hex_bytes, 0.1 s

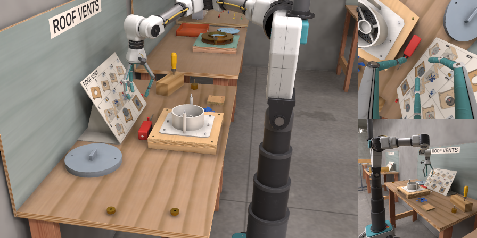R -179 669 1633, -5 100 2, -99 -5 9, 71, tips 0 -42 199, 36 21 200, -36 21 200. Base. Camera 850, 0 43 90, 100 0 0

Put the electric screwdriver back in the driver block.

7E47FB80480080080096F8008008008008008008008008007FB7F6800
